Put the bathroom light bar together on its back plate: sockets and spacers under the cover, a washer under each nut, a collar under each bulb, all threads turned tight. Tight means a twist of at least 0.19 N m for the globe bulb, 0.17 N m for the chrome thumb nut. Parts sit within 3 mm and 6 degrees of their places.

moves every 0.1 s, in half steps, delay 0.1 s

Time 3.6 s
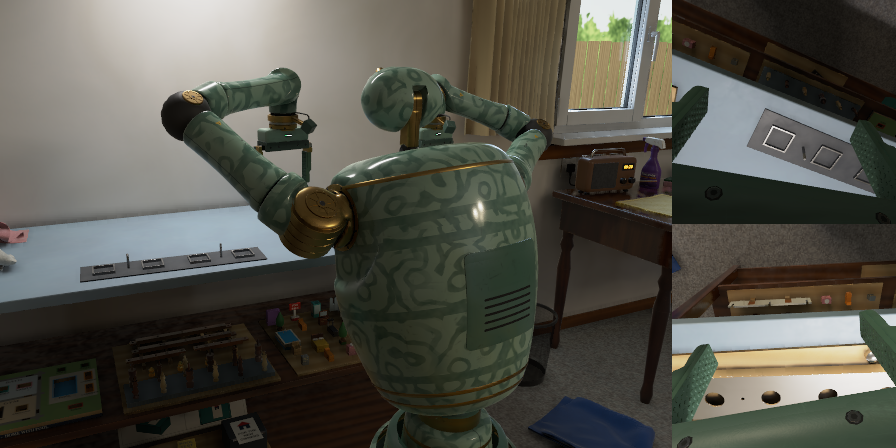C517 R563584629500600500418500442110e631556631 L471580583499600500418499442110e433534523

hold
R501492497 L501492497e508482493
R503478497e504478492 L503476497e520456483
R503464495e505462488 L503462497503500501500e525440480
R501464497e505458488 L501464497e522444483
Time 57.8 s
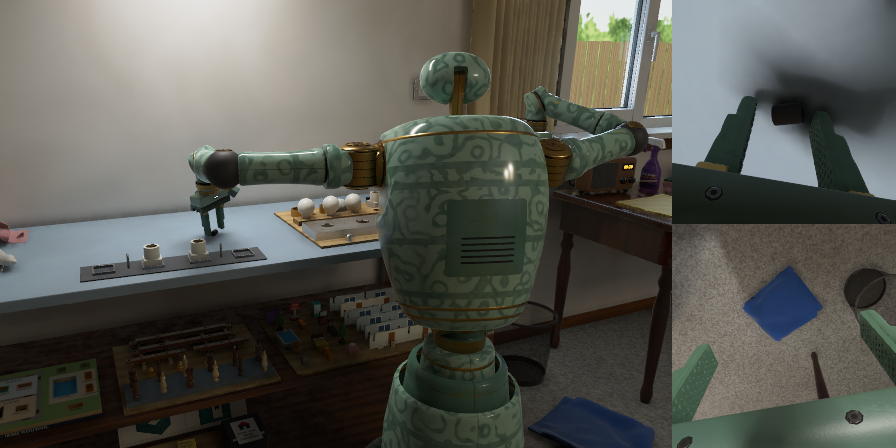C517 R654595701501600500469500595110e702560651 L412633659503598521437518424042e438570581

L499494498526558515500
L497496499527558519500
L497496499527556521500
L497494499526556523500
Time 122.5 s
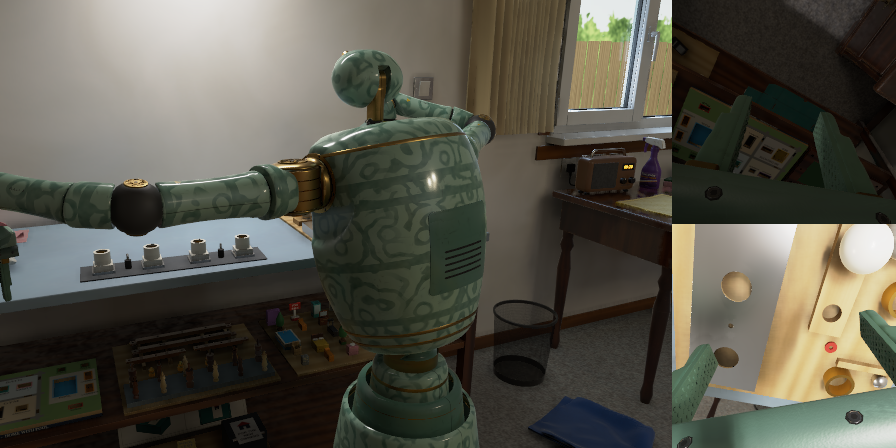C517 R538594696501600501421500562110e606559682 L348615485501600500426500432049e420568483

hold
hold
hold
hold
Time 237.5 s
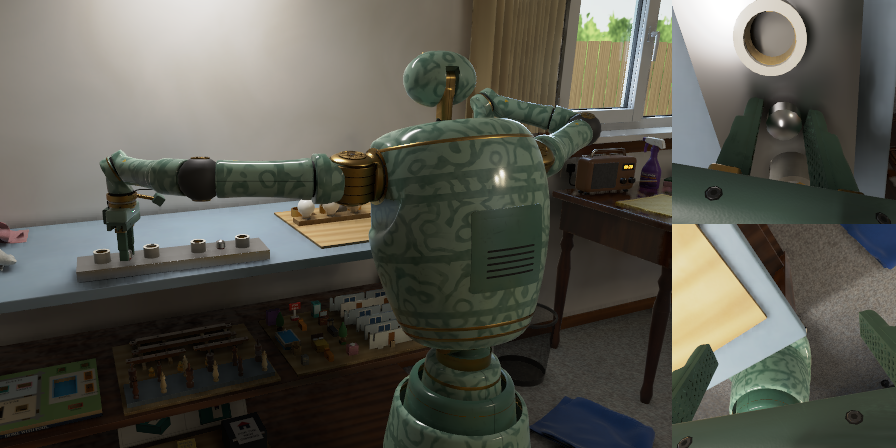C517 R613596697500600500600500509110e674555661 L374628585499600499503499400033e433568543

L500498500499380498500
L503500501500382500500
L500500500500380500500
L499498498500390500467
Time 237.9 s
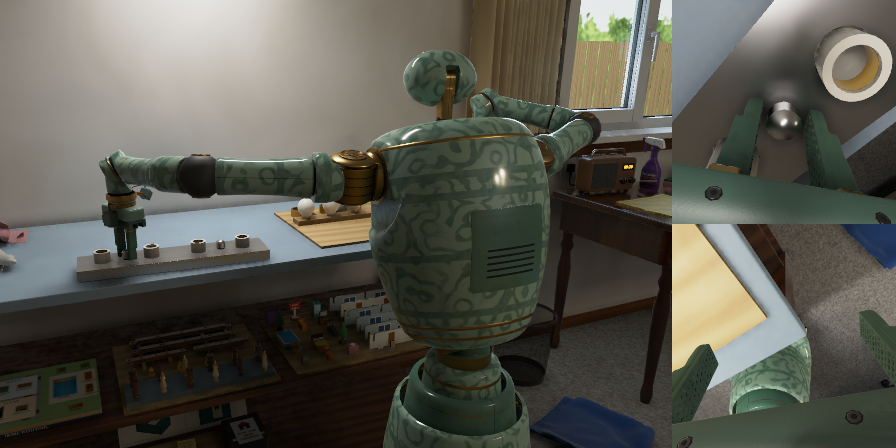C517 R613596697500600500600500509110e674554661 L374628585500600498586499449033e433567544

L502498499500432500500
L502498499500484500500
L500498500500546500500
L500498500501594502500
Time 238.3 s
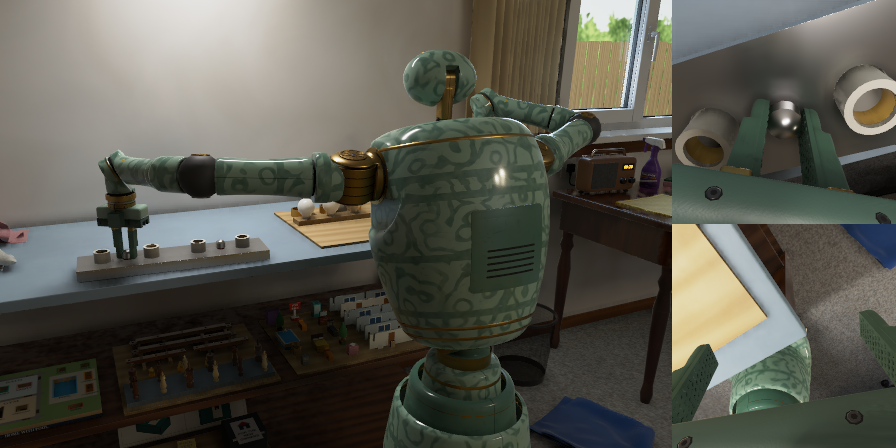C517 R613596697500600500600500509110e674554661 L374628585500600499598499482024e433567544

L500498500501616502500
L502498499501620502500e499498496
L502498499501620502500
L502498499500618500500
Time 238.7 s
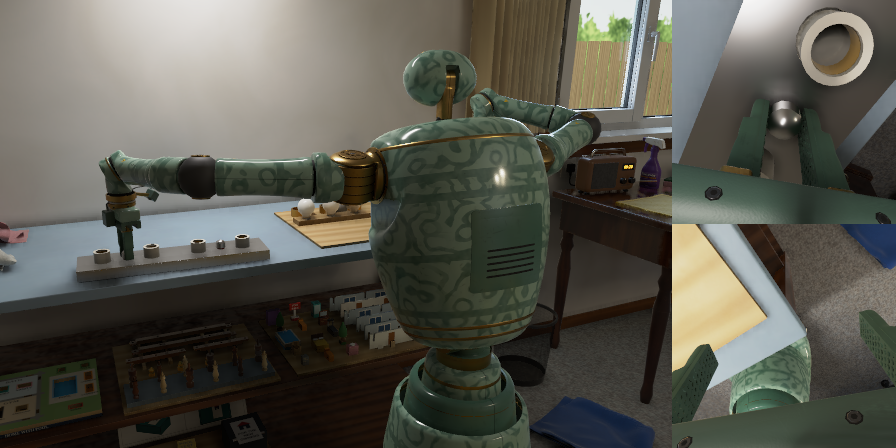C517 R613596697500600500600500509110e674554661 L374628585500600498561499421024e433567544

L502498499500618500500
L502498499500618500500
L502498499500620500500
L502498499502620499500
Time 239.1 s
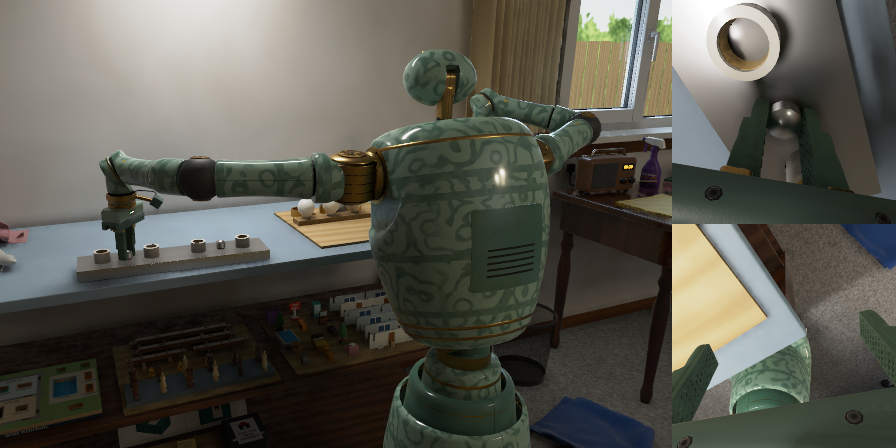C517 R613596697500600500600500509110e674554661 L374628585499600499467498405024e433568544

L501498497502618499500
L501498497500618500500e499496498
L501498497500620500500
L501498497502618499500
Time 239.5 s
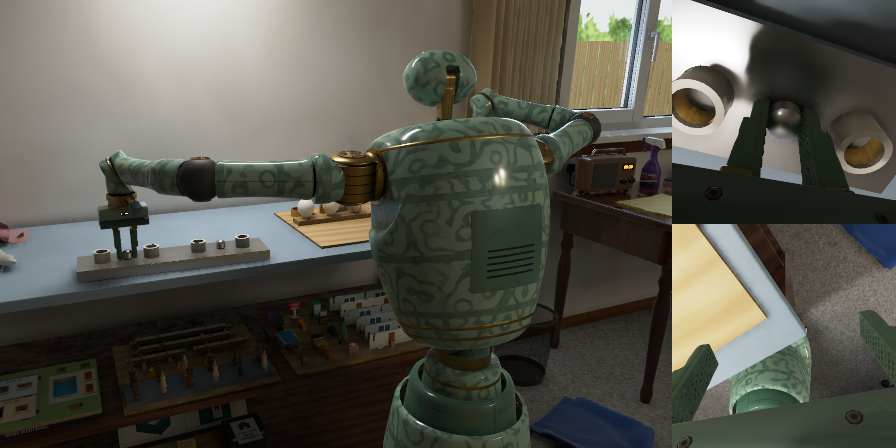C517 R613596697500600500600500509110e674555661 L374628585499600499406499466024e433568544

L501498497502618499500
L501498497501618502500
L499500498501618502500
L499500498501618502500
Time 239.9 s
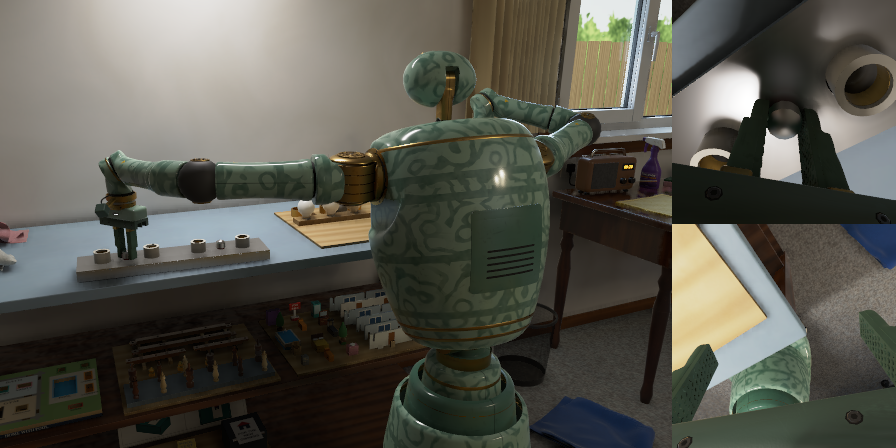C517 R613596697500600500600500509110e674555661 L374628585500600500414500551024e433569543

L499500498501618502500
L499500498501618502500e498496501
L499500498501618502500
L499500498503620501500
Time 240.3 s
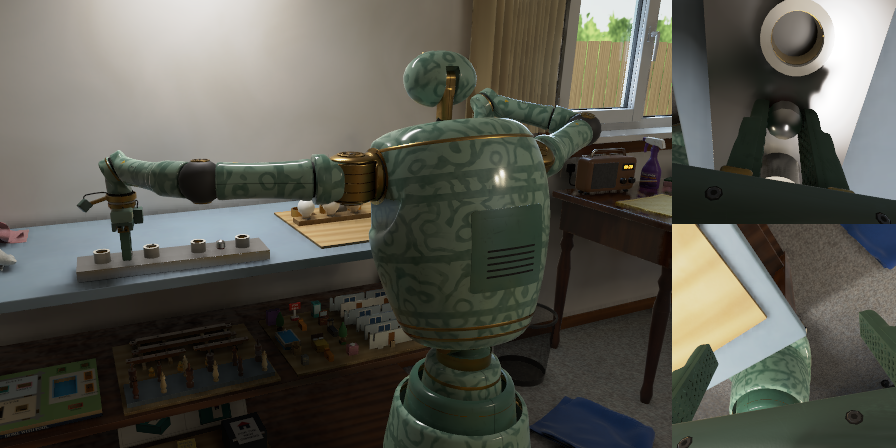C517 R613596697500600500600500509110e674555661 L374628585500600499473501596024e433569544

L500500500500486500500
hold
hold
hold
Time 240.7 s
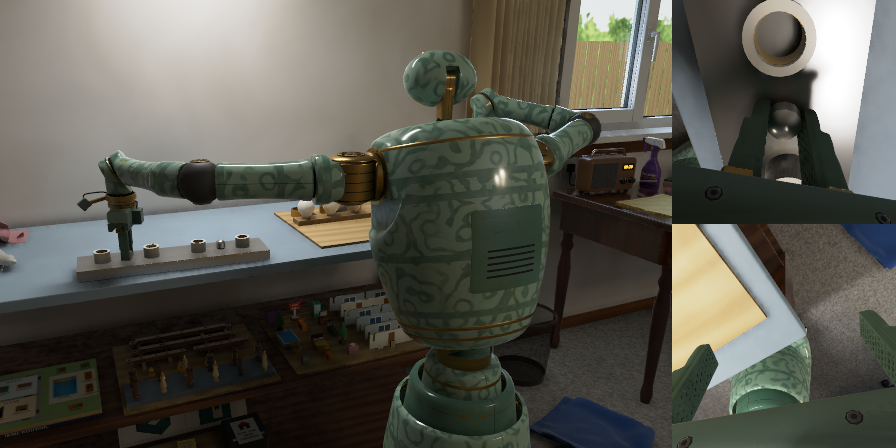C517 R613596697500600500600500509110e674555661 L374628585500600499489501599023e433570544

hold
L501500497500516500500
L501500497500532500500
L501500497500540500500
L500500500498540501500
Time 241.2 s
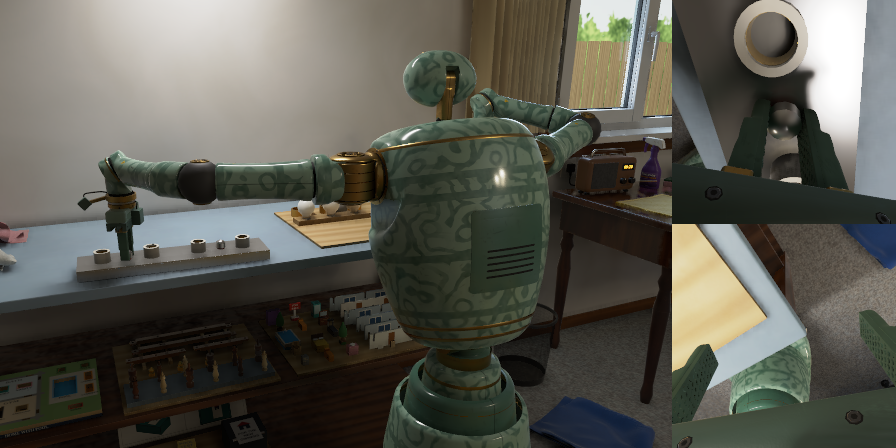C517 R613596697500600500600500509110e674555661 L374628585500600499496501600023e433570543

L500500500498530501500
L500500500500496500500
hold
hold
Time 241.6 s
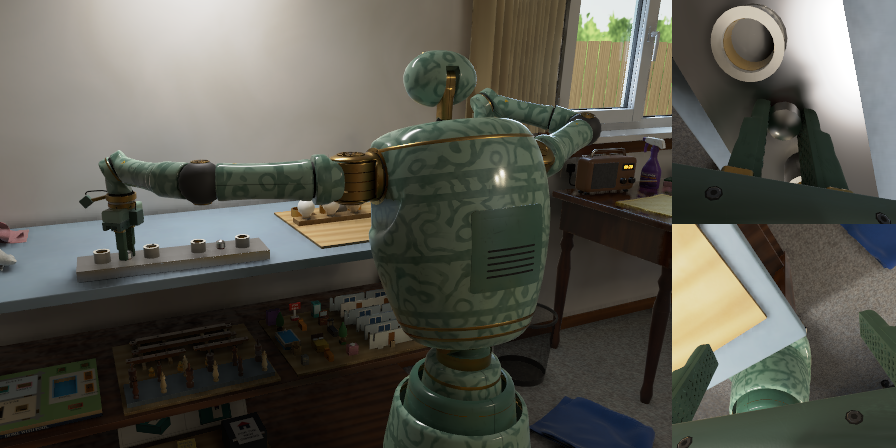C517 R613596697500600500600500509110e674555661 L374628585500600499515501599023e433570544

hold
hold
L500500500500498500513
hold
hold
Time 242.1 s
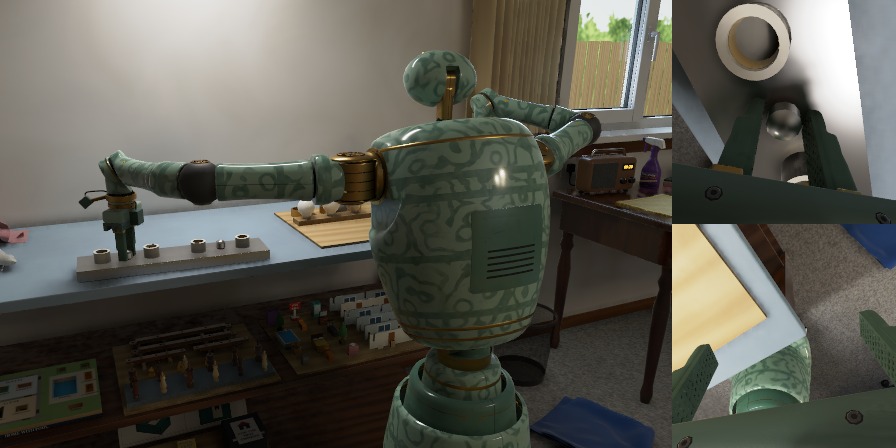C517 R613596697500600500600500509110e674555661 L374628585500600499513501599036e433570544

L501498497
hold
hold
hold
L500490500
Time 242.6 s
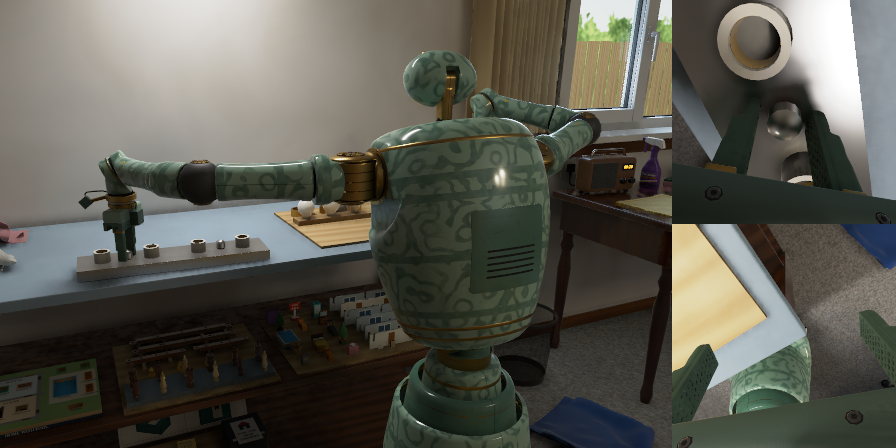C517 R613596697500600500600500509110e674555661 L374628585500600499512501599036e433570544

L500476500
L502460499
L502448499
L499452498
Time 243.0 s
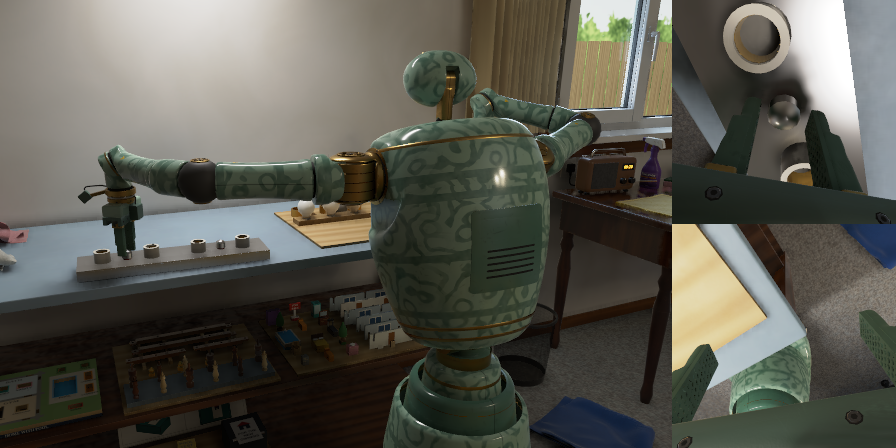C517 R613596697500600500600500509110e674555661 L374623585500600499512501599036e433569544

L499466498
L500482500
hold
L502498499500502500500
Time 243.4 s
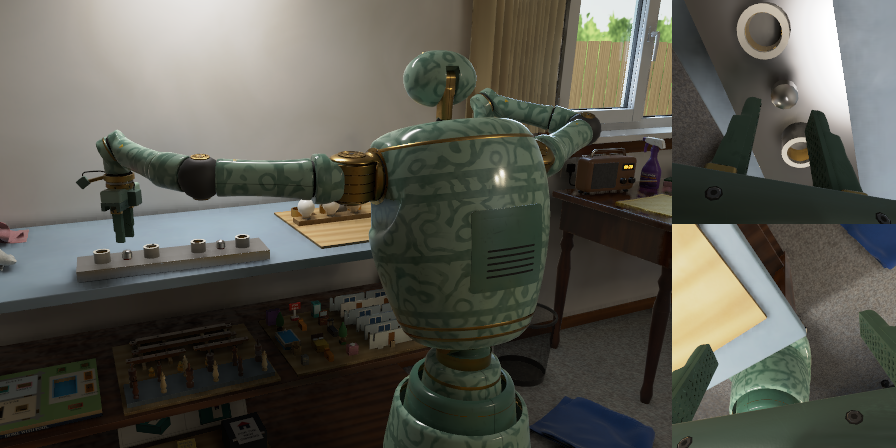C517 R613596697500600500600500509110e674555661 L374616585500600499512501599036e433567544

hold
hold
hold
B502498498
B506494495
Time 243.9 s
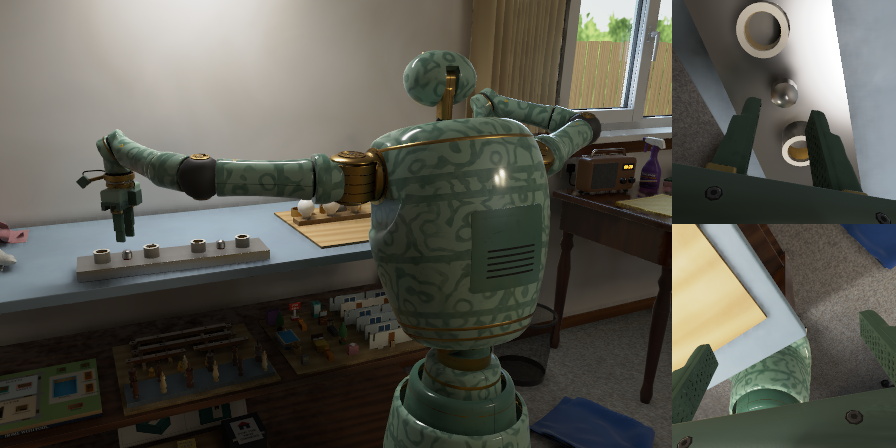C517 R613596697500600500600500509110e674555661 L374616585500600499513501599036e433567544

B511489492
B514485490
B517482487
B520479485
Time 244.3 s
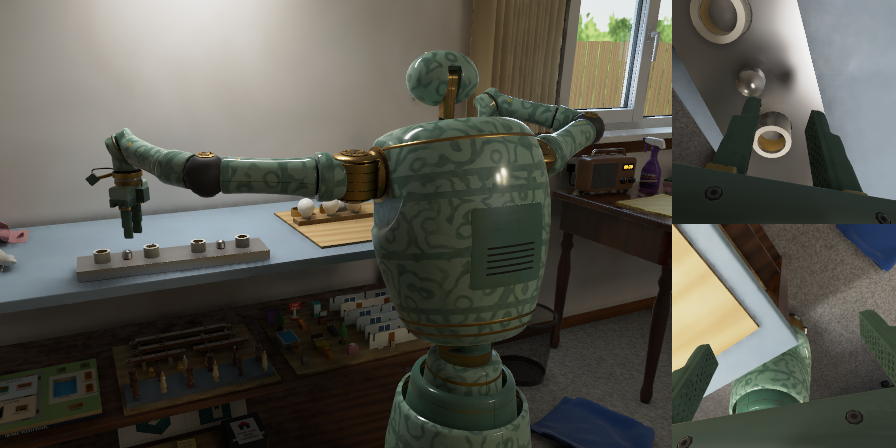C517 R618596702500600500600500507110e679555664 L377616595500600499515501599036e435567552

B522477483
L501500502 B523476483
B524475482
B523475483
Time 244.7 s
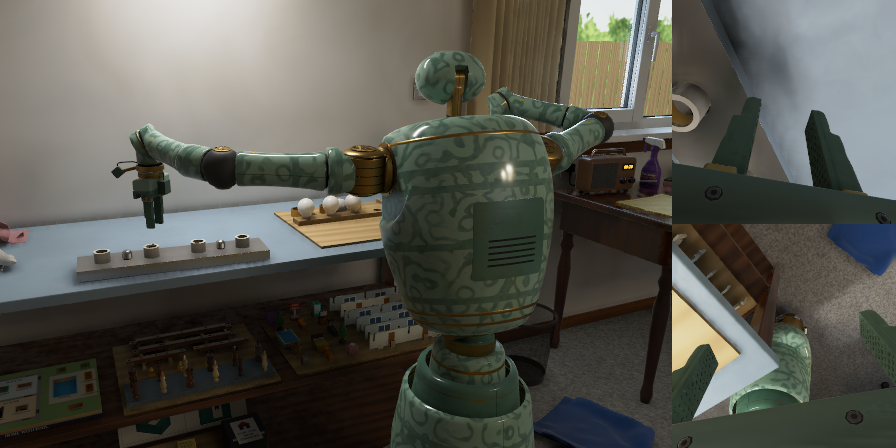C517 R630596712500600500600500502110e689555671 L384616617500600499520501598036e440567572

B522477484
B520480485
B517483487
B513486490
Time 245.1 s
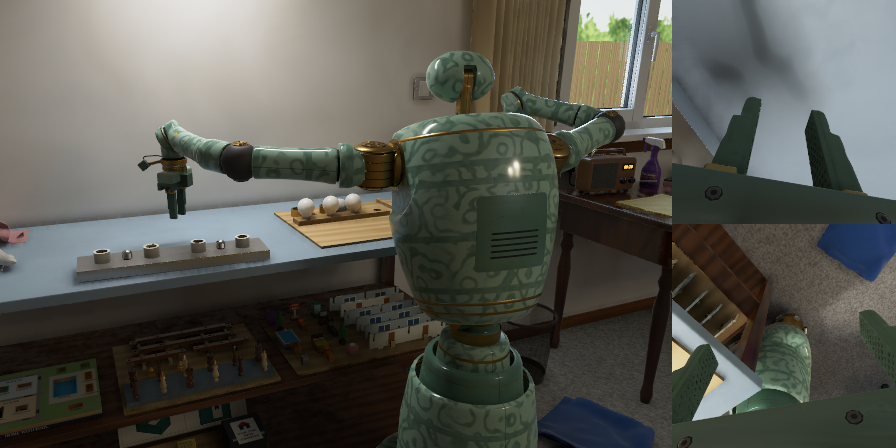C517 R643596722500600500600500498110e700555679 L393616640500600499525501597036e446567592

B509489493
B505494496
hold
hold
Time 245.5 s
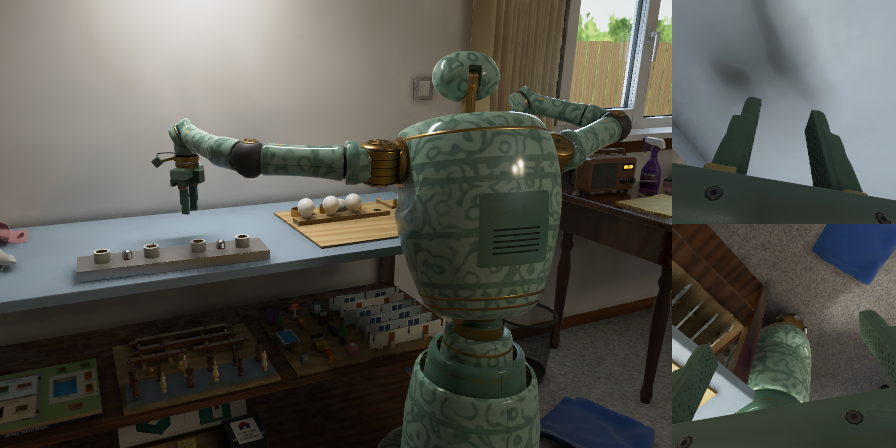C517 R650596727500600500600500495110e705555681 L397616650500600499527501596036e450567600

hold
hold
hold
hold
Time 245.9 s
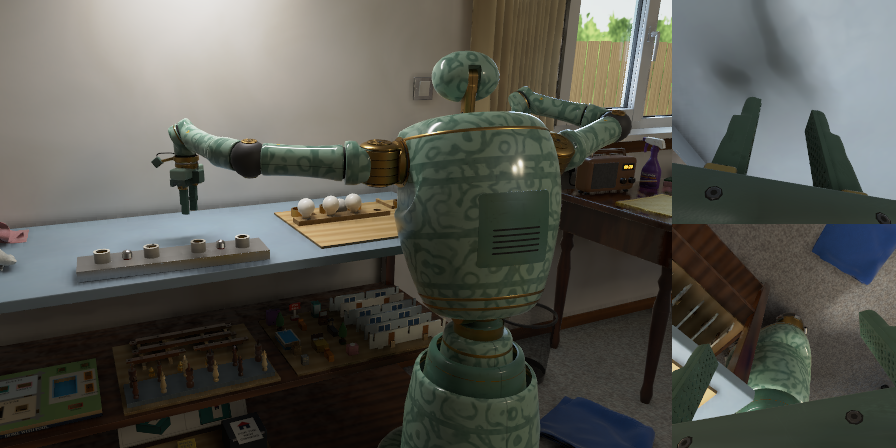C517 R649596726500600500600500495110e705555681 L397616649500600499527501596036e450567600

L509486503500500500532
L523472512
L553468529500496500500
L584472547500494500500
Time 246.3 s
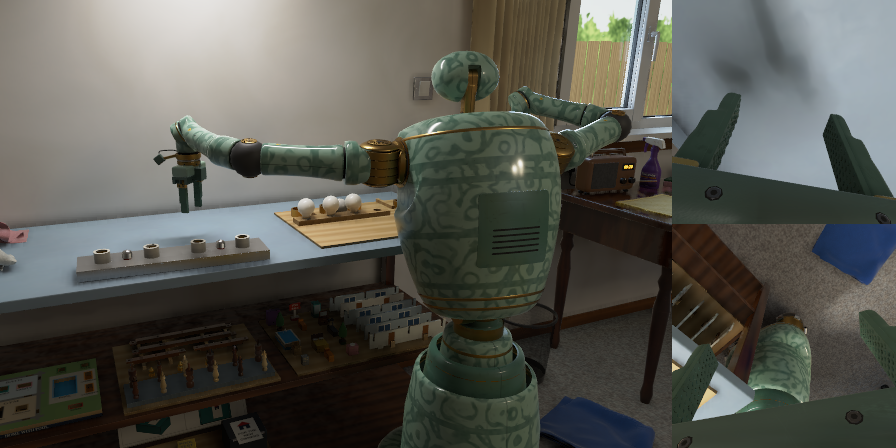C517 R649596726500600500600500495110e705555682 L399613651500600499527501596068e450567600

L603480556500490500500
L611488562499488498500
L616494564499486498500
L616498564499486498500
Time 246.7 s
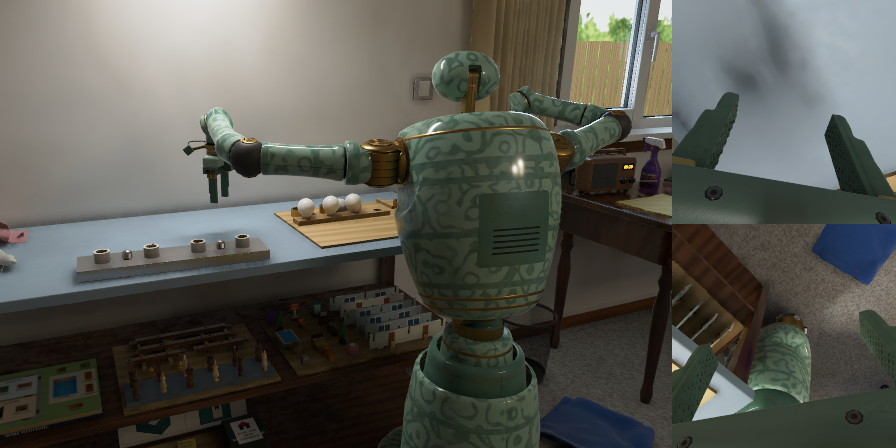C517 R649596726500600500600500495110e705555682 L416609661499600499521501598068e450566598

L616498564499486498500
L616500564501484497500e503486549
L617500566501484497500e506480553
L617498566499486498500e510484564
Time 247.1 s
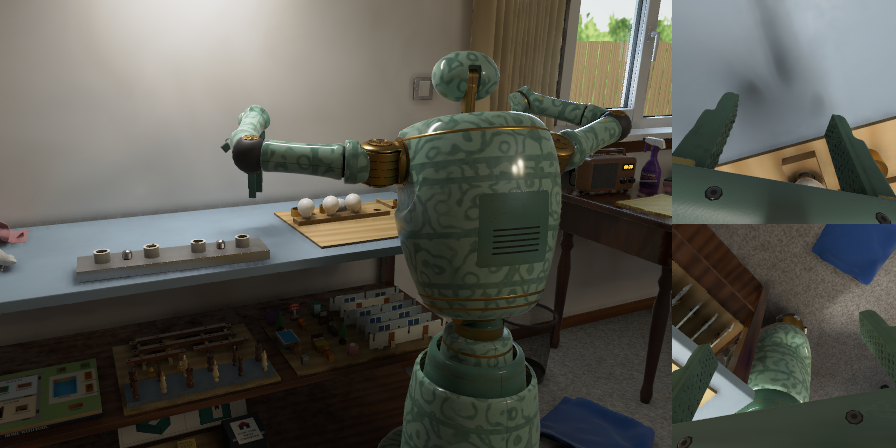C517 R649596726500600500600500495110e705555681 L444609676499600499509501600068e450565605

L616498564499486498500e514484571
L615500565499486498500e519484576
L615498565501484497500
L616500564501484497500
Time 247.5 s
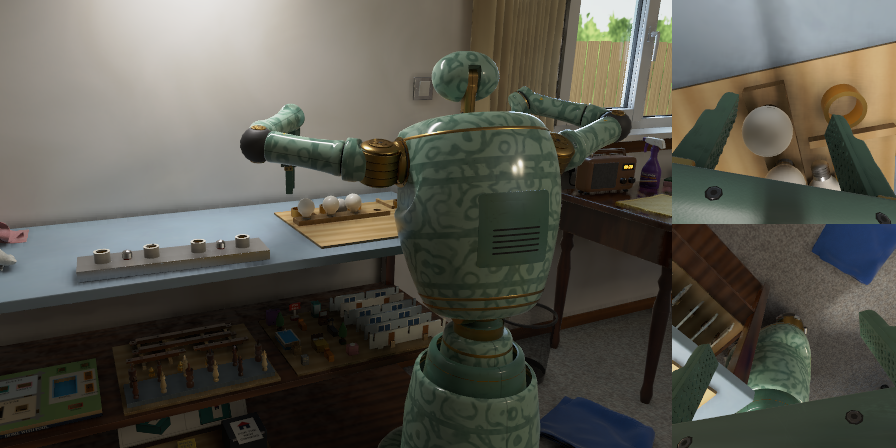C517 R649596726500600500600500495110e705555682 L469609691499600499498501600068e453561621

L616500564500486500500
L615498565500486500500
L615498565502486499500
L614498563502486499500
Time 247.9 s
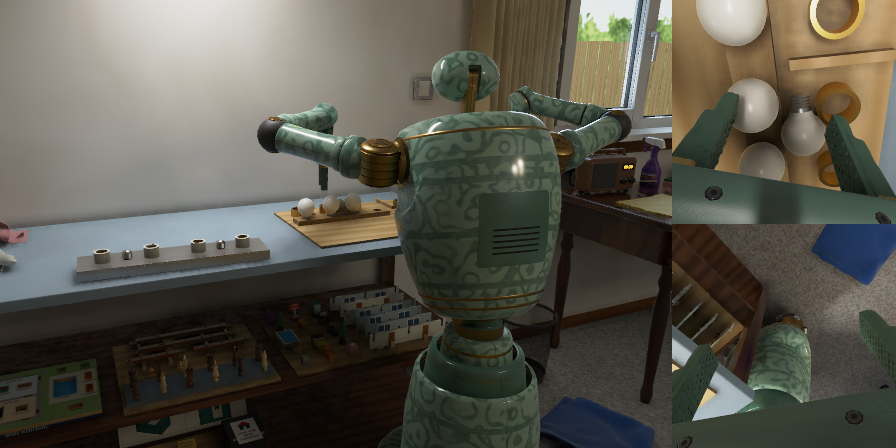C517 R649596726500600500600500495110e705555681 L490609703499600499489501599068e462557640

L615498565502486499500
L613498565501484497500
L615500565501484497500
L615502565502486499500
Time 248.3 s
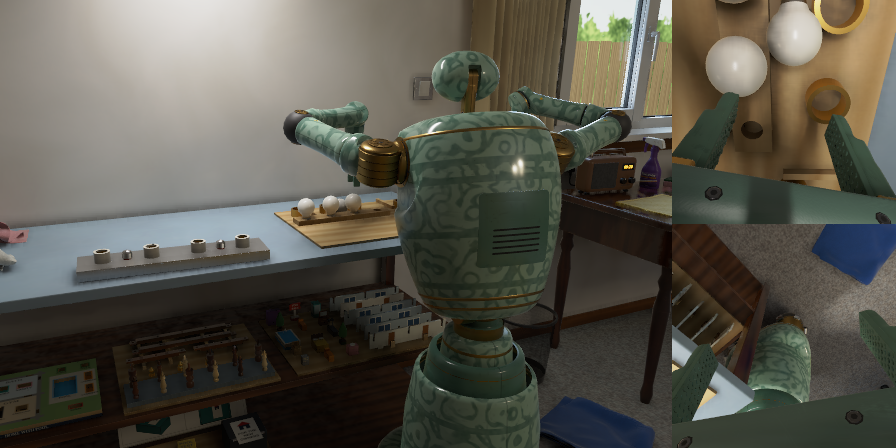C517 R649596726500600500600500495110e705555681 L518609719500600499476501597068e478555659

L615508565502486499500
L612518564502488499500
L603538560502490499500
L589556552502494499500
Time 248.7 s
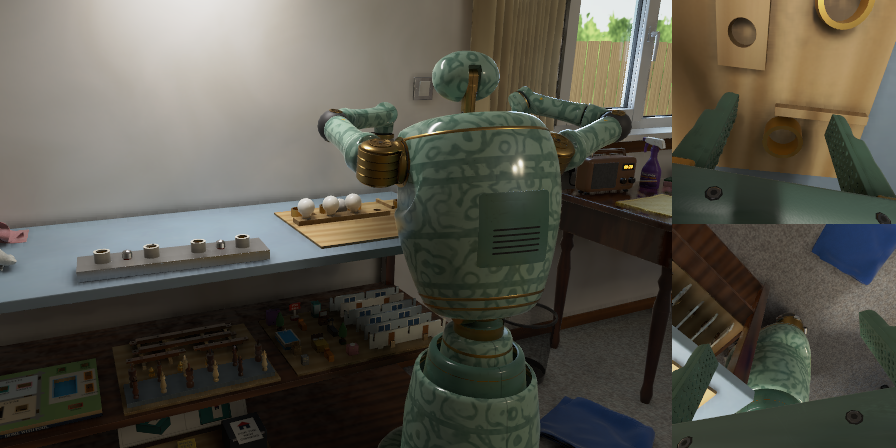C517 R649596726500600500600500495110e705555681 L542611733500600499466501594068e503556672

L559562534502496499500
L529556518
L507536508
L499518503
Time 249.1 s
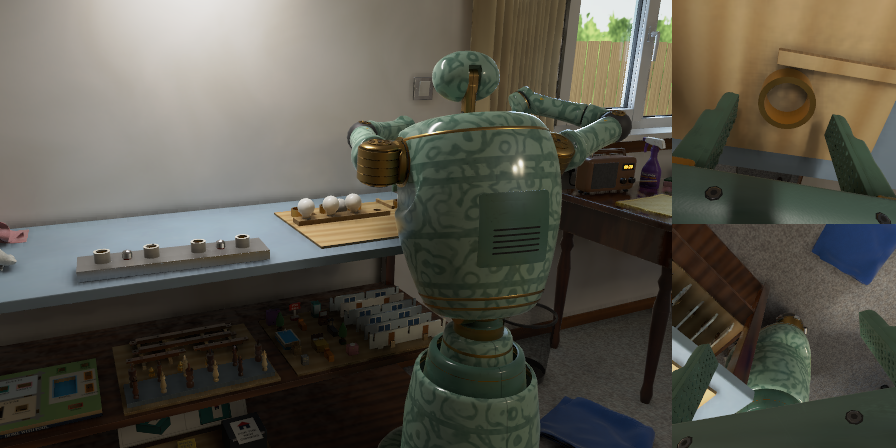C517 R649596726500600500600500495110e705555681 L556623740500600499463501593068e521565677

hold
hold
hold
L498510501
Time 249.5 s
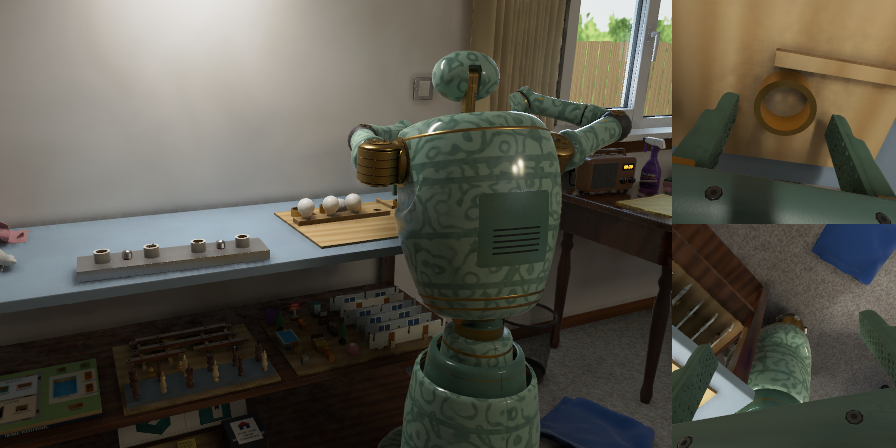C517 R649596726500600500600500495110e705555681 L556625741500600500463500593068e521566678

L498522501
L500530500e502510499
L500528500
L500518500
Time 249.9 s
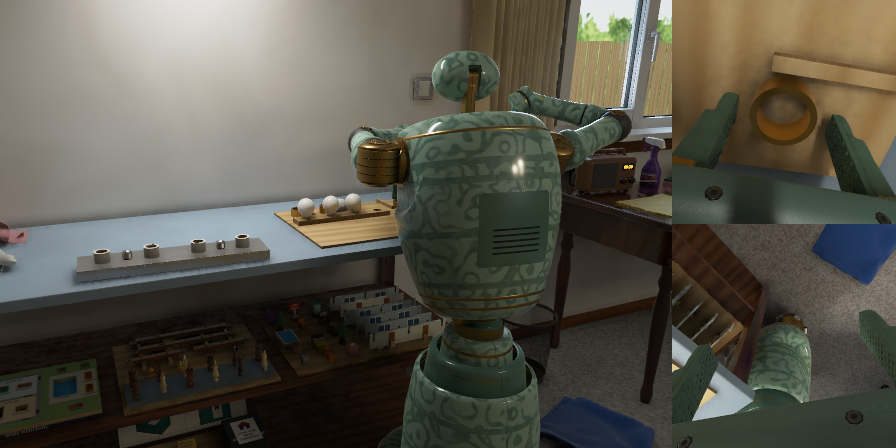C517 R649596726500600500600500495110e705555681 L556630741500600500463500593068e521568678

L499508498
L499502498
hold
L500500500502500499460
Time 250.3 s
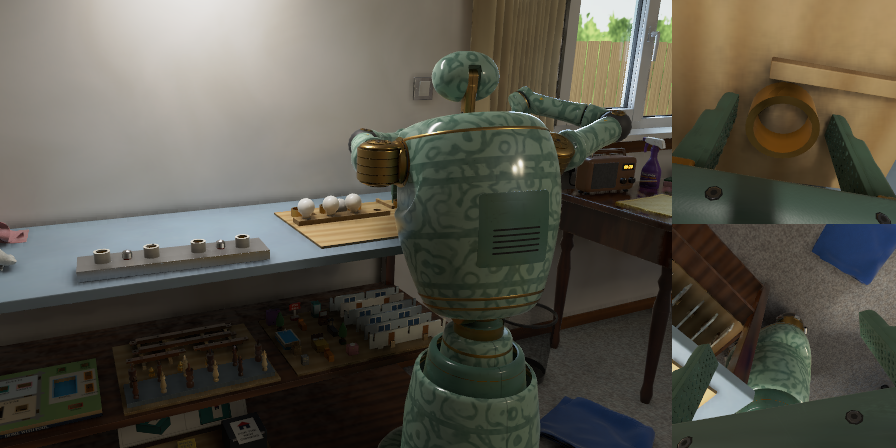C517 R649596726500600500600500495110e705555681 L556632741500600500463500593068e521569678

L500498500502500499460
L499498498500500500460
L499498498500500500490
L499498498500500500490
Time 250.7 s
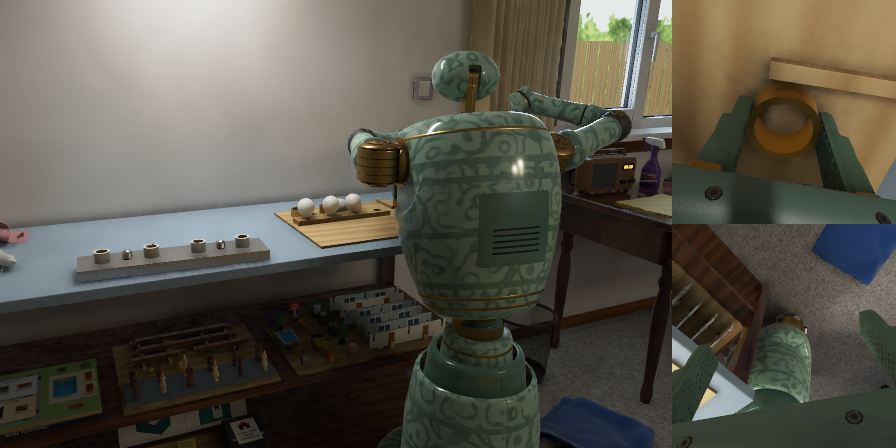C517 R649596726500600500600500495110e705555681 L556632741500600501463500593048e521569678

L500498500500500500490
hold
hold
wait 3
L499482498
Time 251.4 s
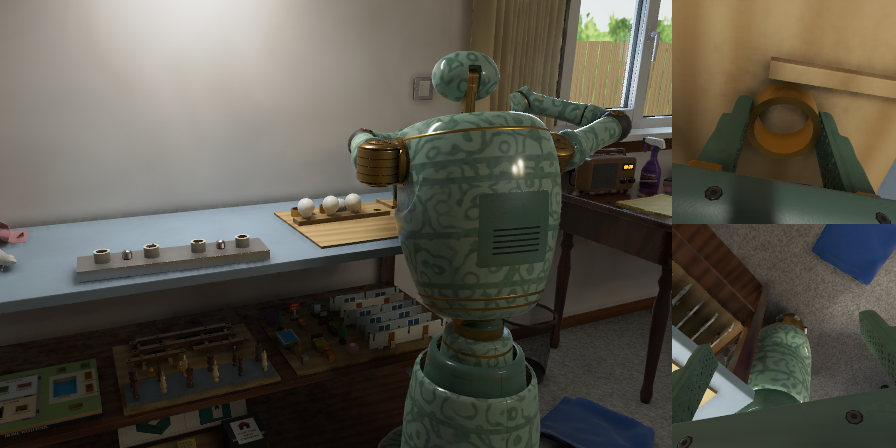C517 R649596726500600500600500495110e705555681 L556632741500600500463500593048e521570678

L496460495
L483432486500498500500
L466412473500494500500
L440418454498488501500
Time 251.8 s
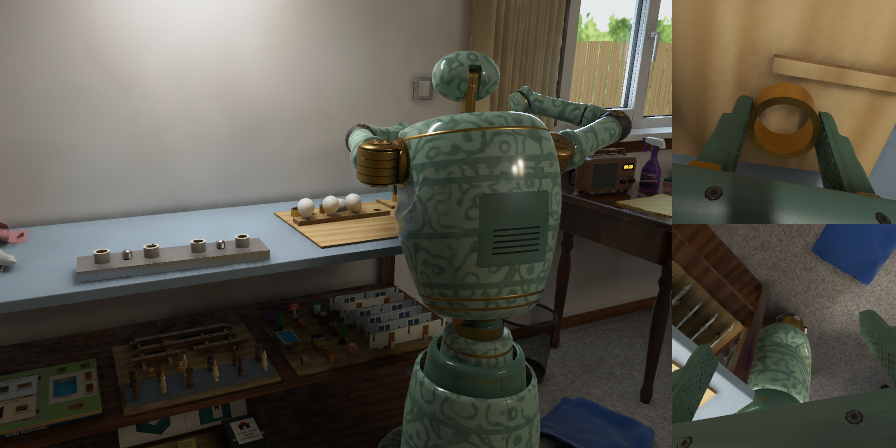C517 R649596726500600500600500495110e705555681 L554624740500600501462499593048e518565677

L415436436498482501500e389442459
L400460427498478501500e380450445
L395476420497478499500
L394490416497476499500
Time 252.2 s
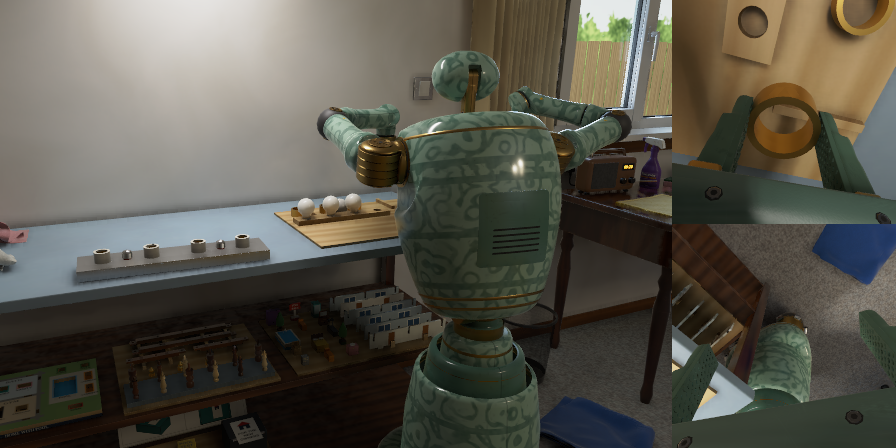C517 R649596726500600500600500495110e705555681 L538611728500600502452498588048e496553669

L396496415496476501500
L397498413496476501500
L399500412498476501500
L401500410498476501500
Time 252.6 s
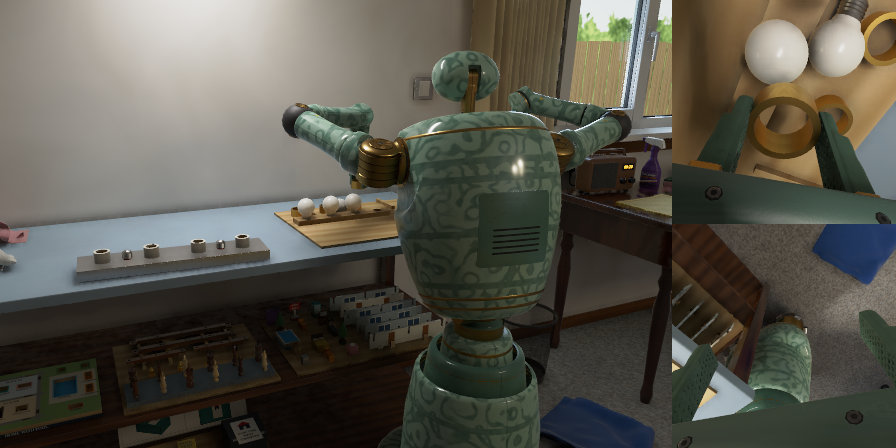C517 R649596726500600500600500495110e705555681 L516609711500600501437499578048e473550652

L404500408498476501500
L407500403498476501500
L408500401498476501500
L410500398498476501500
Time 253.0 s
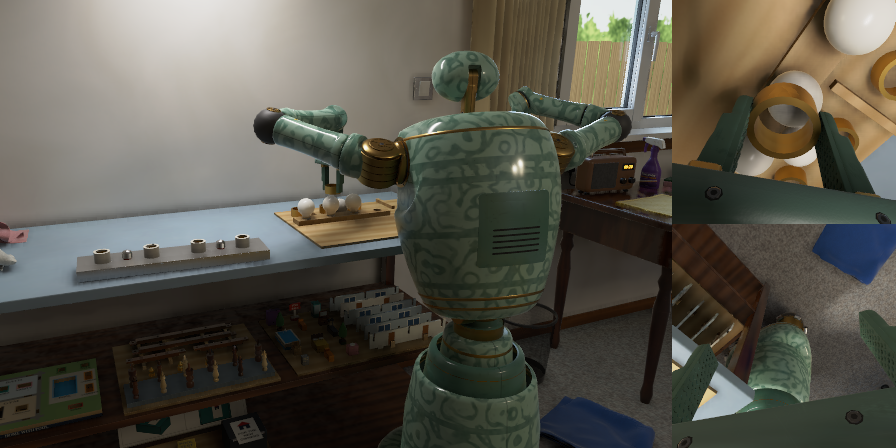C517 R649596726500600500600500495110e705555681 L496609691500600501425499566048e457552629

L414500399498478501500
L417500396497478499500
L420500393497476499500
L424500392498476501500
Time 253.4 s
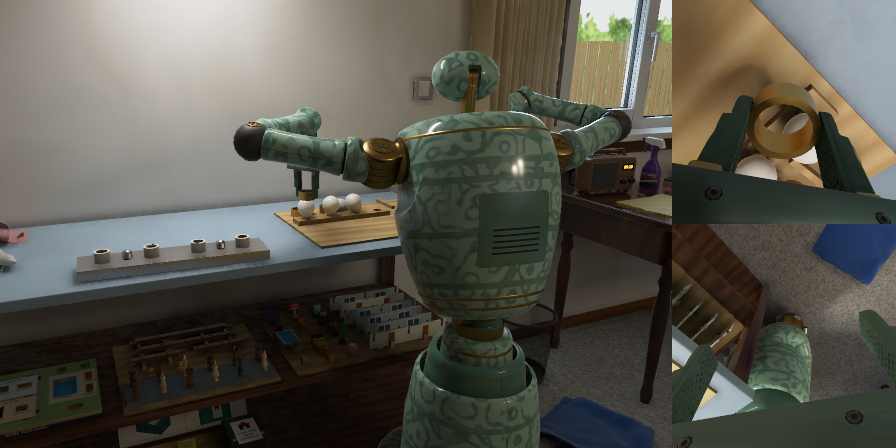C517 R649596726500600500600500495110e705555681 L477609670500600501415500552048e450559602

L426500389496476501500
L428502389496476501500
L429502386498476501500
L433504387498478501500
